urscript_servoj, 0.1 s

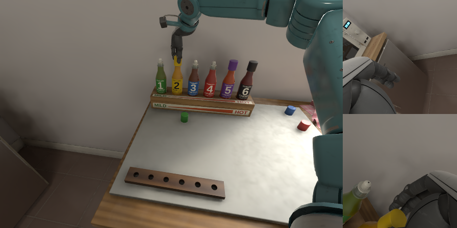R joints -33 136 44 70 94 -59 47, 678 -426 244, 5 -2 -100, 90 -43 5, 23, tips 15 27 124, 25 64 126, 6 66 125. L joints 121 84 -53 118 96 -106 34, 403 398 323, 0 0 -100, -100 0 0, 96, tips 15 12 123, 21 -106 124, 4 -106 125. Torso joints 183. Base. Head -36 39. Camera 194 -50 446, 63 -45 -63, -58 -81 0
servoj([-0.5706, 2.3789, 0.7722, 1.2289, 1.6354, -1.0355, 0.8281]) # right
rq_move(194) # right
set_thumb([0.015, 0.027, 0.124]) # right
set_index([0.025, 0.064, 0.126]) # right
set_middle([0.006, 0.066, 0.125]) # right
servoj([2.1145, 1.4647, -0.9281, 2.0520, 1.6766, -1.8454, 0.5907]) # left
rq_move(0) # left
set_thumb([0.015, 0.012, 0.123]) # left
set_index([0.021, -0.106, 0.124]) # left
set_middle([0.004, -0.106, 0.125]) # left
set_torso([0.183])
set_base([0.000, 0.000, 0.0000])
set_head([-0.6198, 0.6762])

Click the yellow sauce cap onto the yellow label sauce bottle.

servoj([-0.5696, 2.3795, 0.7728, 1.2285, 1.6360, -1.0365, 0.8275]) # right
rq_move(233) # right
set_thumb([0.016, 0.043, 0.119]) # right
set_index([0.023, 0.054, 0.123]) # right
set_middle([0.006, 0.059, 0.122]) # right
servoj([2.1131, 1.4670, -0.9288, 2.0533, 1.6768, -1.8436, 0.5901]) # left
set_base([0.000, 0.000, -0.0001])
